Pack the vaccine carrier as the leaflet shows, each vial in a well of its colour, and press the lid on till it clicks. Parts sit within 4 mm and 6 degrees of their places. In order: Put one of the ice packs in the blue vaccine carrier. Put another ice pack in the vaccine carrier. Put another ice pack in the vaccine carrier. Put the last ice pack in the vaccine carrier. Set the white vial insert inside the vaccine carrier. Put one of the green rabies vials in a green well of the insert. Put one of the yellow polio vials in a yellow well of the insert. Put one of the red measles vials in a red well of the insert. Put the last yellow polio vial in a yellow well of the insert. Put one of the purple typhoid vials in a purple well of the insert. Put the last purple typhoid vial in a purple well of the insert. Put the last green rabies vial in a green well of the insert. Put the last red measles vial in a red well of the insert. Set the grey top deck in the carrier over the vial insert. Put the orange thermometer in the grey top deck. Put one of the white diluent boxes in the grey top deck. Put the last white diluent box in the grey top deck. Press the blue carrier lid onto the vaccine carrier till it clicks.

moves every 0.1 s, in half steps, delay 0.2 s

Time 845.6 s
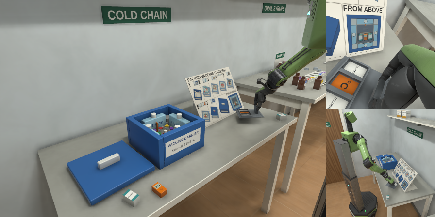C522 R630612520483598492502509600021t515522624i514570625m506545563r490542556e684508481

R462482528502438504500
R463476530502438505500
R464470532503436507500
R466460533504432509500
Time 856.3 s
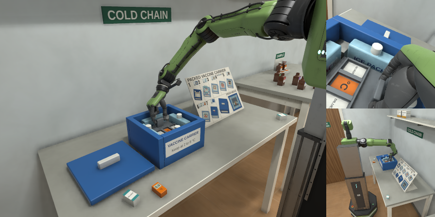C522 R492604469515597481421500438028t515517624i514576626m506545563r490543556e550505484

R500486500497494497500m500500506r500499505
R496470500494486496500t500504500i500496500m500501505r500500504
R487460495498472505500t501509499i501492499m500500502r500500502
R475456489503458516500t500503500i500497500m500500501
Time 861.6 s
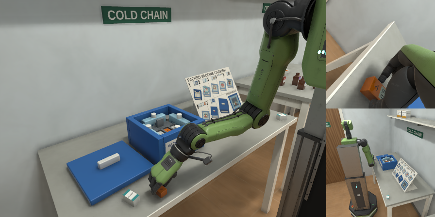C522 R493629385475593528427501432019t515523624i516570625m506543574r490540565e584580426

Ri499496500
Rt500500501i500498500
Rt501504499i501494498
Rt502512498i502488497m500500497r500500497
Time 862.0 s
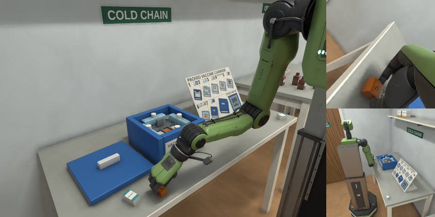C522 R494629385475593528427501432016t515524624i515567626m506543574r490540565e585580425

Rt502517495i502485495
Rm500500497r500500497
R497500499t501517495i502484495m500500497r500500497
Rt501516496m500500497
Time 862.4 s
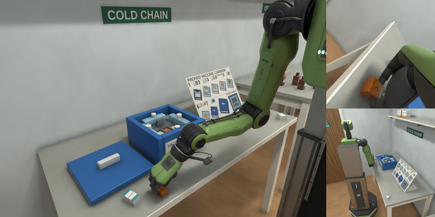C522 R494629385475593528427501432013t515526624i515566625m506543571r490540563e585580425

R497498499m500500497r500500497
hold
Rm500500497r500501497
hold
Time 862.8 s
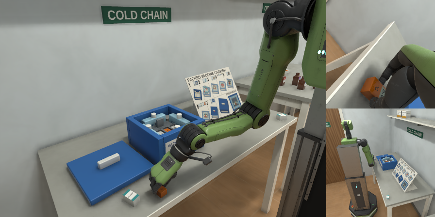C522 R493629384475593528427501432013t515526624i515565625m506543568r490540559e584580425

R500496500m500500497
R500484500m500501498r500501499e500484500
R500468500e500466500
R500452500e500454500
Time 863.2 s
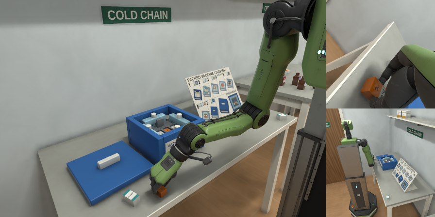C522 R493629384475593528427501432013t515526624i515565625m506544564r490541557e584579425

R500444500m500501499r500501499e501454502
R500446500e501456502
R500454500e501456502
R500458500e500456500
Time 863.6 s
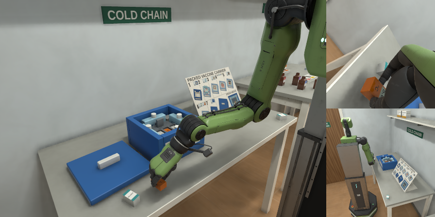C522 R493620384475593528427501432014t515526624i515565625m506545563r490542556e584572425

R500458500e500456500
R500462500e500456500
R500474500e502460499
R500488500
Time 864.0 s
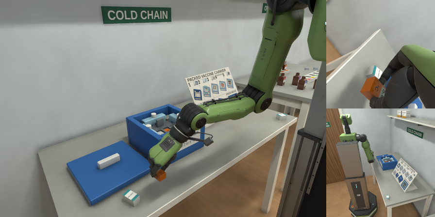C522 R493609384475593528427501432014t515526624i515565625m506545563r490543556e584561425

hold
hold
hold
hold
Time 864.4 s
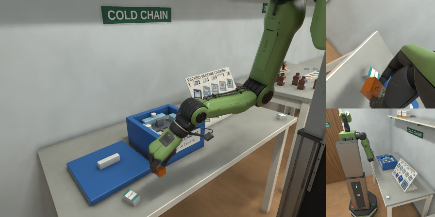C522 R493607384475593528427501432014t515526624i515565625m506545563r490543556e584558425

R505488511500504500500
R509476525500506500500
R517456547500512500500t500517496
R525440570500518500500
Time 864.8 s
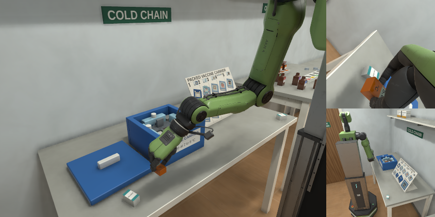C522 R494605387476593529426501433014t515526624i515565625m506545563r490543556e585557428

R532426586499522503500
R533426593500524504500
R529444594500522504500
R521468596499522503500
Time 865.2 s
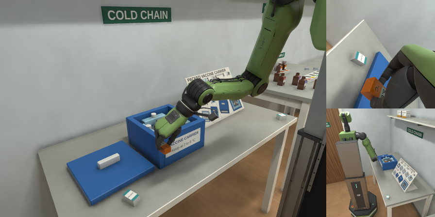C522 R500591403479592532417500445014t514526624i515566625m506545563r490543556e587551448

R513488588501518502500
R507494578501512502500
R502498567501506502500
R498498560
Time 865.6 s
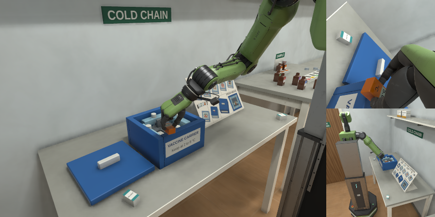C522 R504587420481592534411498455014t514526624i515566625m506545563r490543556e585538466

R494500555
R490502555502500499500
R483508560501496497500
R479516566500494496500
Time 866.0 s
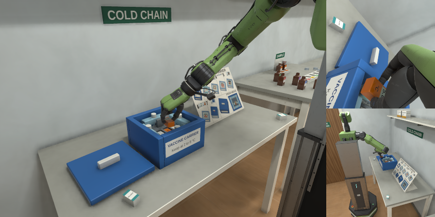C522 R503587434481592534410498456014t514526624i515566625m506545563r490543556e577516483

R479530571502490495500
R485544568502486495500
R502554558502482495500
R520554544502478495500
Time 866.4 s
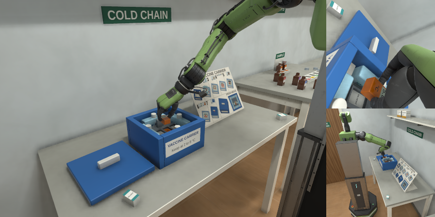C522 R498593448481592534414501450014t514526624i515566625m506545563r490543556e569503487

R526546528501482497500
R521534517499488498500
R511518506
R504506500500498500500
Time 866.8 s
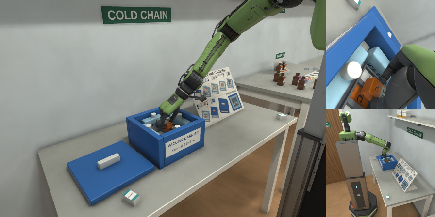C522 R502602455480593532420503440014t514526624i515566625m506545563r490543556e573506487

hold
hold
R501502502497500499500
R501504502496500500500
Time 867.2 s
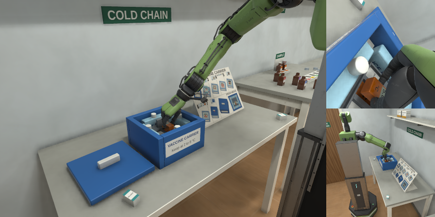C522 R503603455479593531421503439014t514526624i515566625m506545563r490543556e576508487

R501508502496502502500t502517495i502485496
R502510499
R502514499499500503500
R501514497
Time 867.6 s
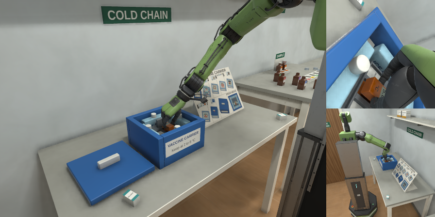C522 R503605455479593529421501439014t514527624i515566625m506545563r490543556e577509486

R499508498
hold
R500500500500500500500
hold
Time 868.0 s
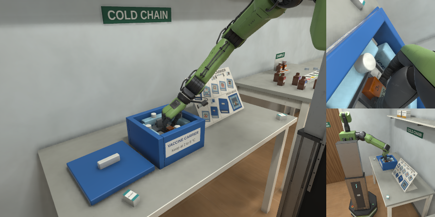C522 R503607455478593529421500439014t514527624i515567625m506545563r490543556e579512485

Rt501512497i502487497
R500500500t501504499i501496499
R500502500t500499500i500501500
Rt500498500i500502500
Rt500497500i500502500
